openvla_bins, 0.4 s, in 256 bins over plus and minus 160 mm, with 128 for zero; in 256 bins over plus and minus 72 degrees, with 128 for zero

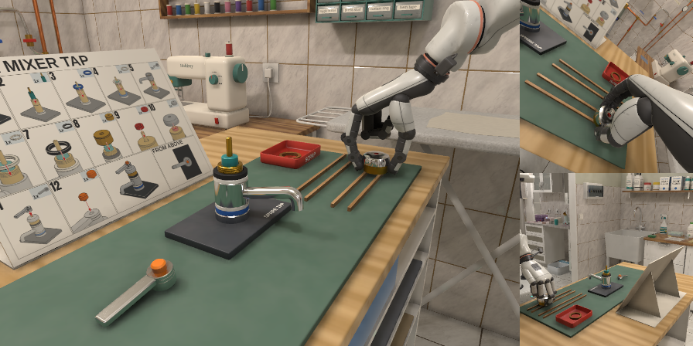R 240 -23 786, 2 94 34, -84 -17 51, 46, tips 21 31 177, 34 97 178, 9 98 178, -14 57 94, -31 55 84. Camera 296, -2 -94 -35

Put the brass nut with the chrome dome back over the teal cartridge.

128 128 128 128 128 128 48 130 156 120 127 117 125 127 119 124 128 128 126 129 129 125
